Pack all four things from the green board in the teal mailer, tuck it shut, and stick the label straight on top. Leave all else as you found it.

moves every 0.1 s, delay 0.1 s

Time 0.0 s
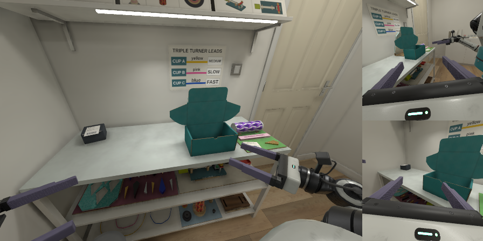C527 R553580340424507564565511575128e592604228 L437575292580507560561493421128e412608193 E464527

hold
R500497500 L500497500
R500490500e500491500 L500490500e500491500
R500483500e500482500 L500483500e500482500
R500480500e500479500 L500479500e500479500
R500482500e499480499 L500482500e501481499
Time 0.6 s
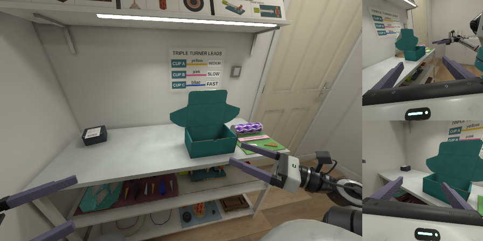C527 R553579340424507564565511575128e593605228 L437574292580507560561493421128e412609193 E464527

R500487500e498485499 L500487500e501485499
hold
hold
hold
hold
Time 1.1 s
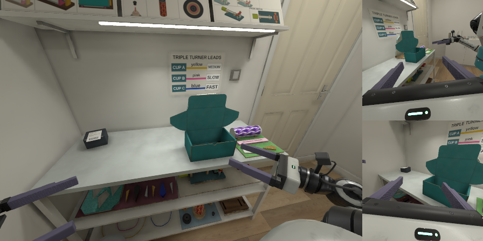C527 R553580340424507564565511575128e592604228 L437575292580507560561493421128e412608193 E464527

hold
B500500499
B500500495
B500500489
B500500481
B500500473
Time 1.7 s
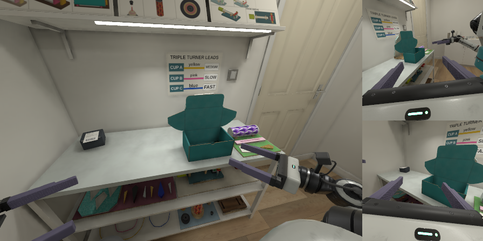C527 R553580340424507564565511575128e592604228 L437575292580507560561493421128e412608192 E464527

R501500500 B500500466
L501500500 B500500460
B500500454
B500500448
L500500501 B500500442
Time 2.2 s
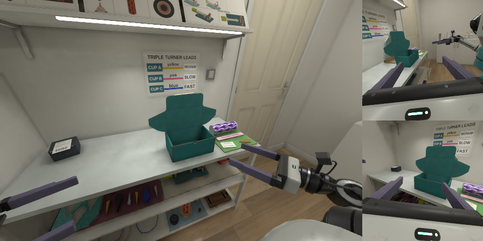C527 R554580340424507564565511575128e592604229 L437575292580507560561493421128e413608191 E464527

B500500437
R501500499 B500500433
B500500429
R500500500 B500500426
B500500423
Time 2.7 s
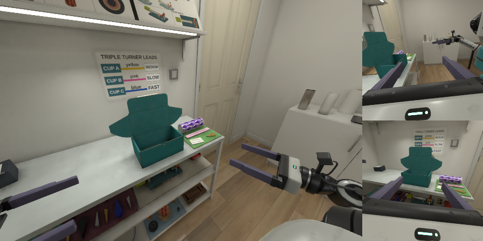C527 R554580339424507564565511575128e592604230 L437575292580507560560493421128e413608190 E464527

B500500421
B500500419
L501500500500500500500 B500500419
B500500419
R500500500 B500500419
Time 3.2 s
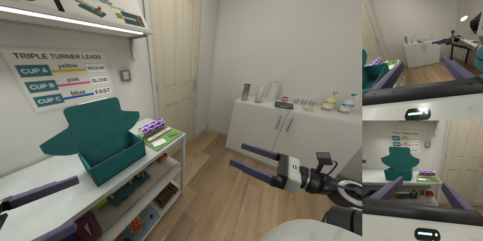C527 R554580340424507564565511575128e592604230 L437575292580507560560493420128e413608190 E464527

B500500420
B500500422
B500500425
B500500428
L499500500 B500500431
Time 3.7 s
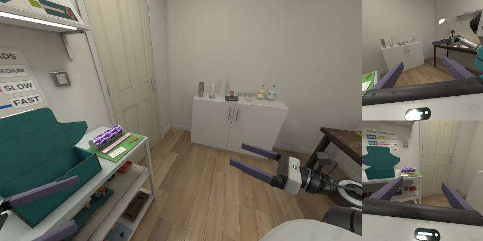C527 R554580339424507564565511575128e592604230 L437575292580507560560493420128e413608191 E464527

B500500435
B500500441
B500500446
B500500452
B500500458
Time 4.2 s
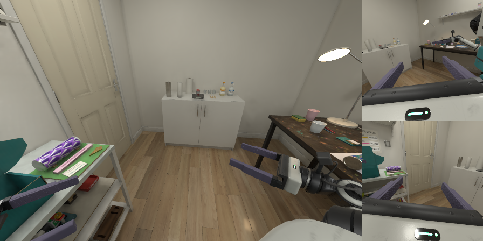C527 R554580339424507564565511575128e592604229 L437575292580507560560493420128e413608191 E464527

R499500500 L499500499 B500500464
B500500471
B500500478
R499500501 B500500486
B500500493
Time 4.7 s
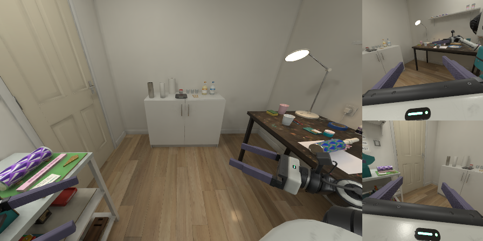C527 R554580340424507564565511575128e592604228 L437575292580507560560493421128e412608193 E464527

B505500498
B516500500
L499500501 B531500500
B545500500
L499501501 B553500500
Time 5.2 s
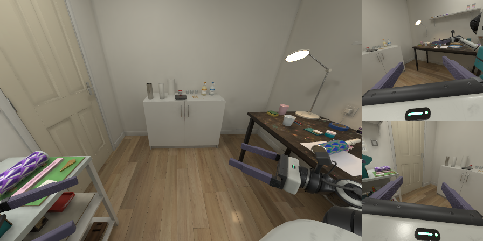C527 R553580340424507564565511575128e593604226 L437575292580507560561493421128e414608191 E464527

B554500500
B550500500
B541500500
B528500500
B512500500
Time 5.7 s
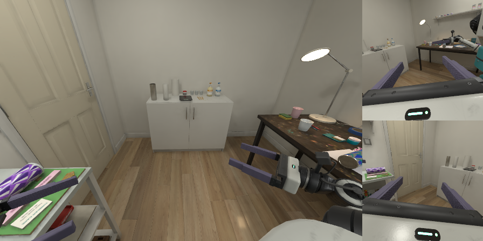C527 R553580340424507564565511575128e594604226 L437575291580507560560493421128e414608191 E464527

B502500504
B500500511
B503500520
R498500501 B506500530
L499500500 B509500539
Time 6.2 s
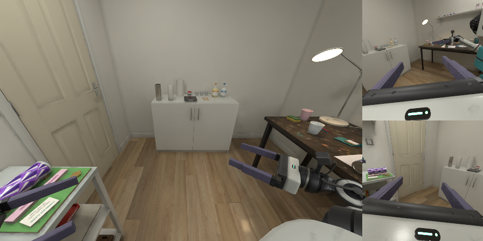C527 R553580340424507564565511575128e593604227 L437575292580507560560493421128e412608194 E464527

B510500546
L499500500 B511501553
B512501560
R499500500 B514501566
B515501571
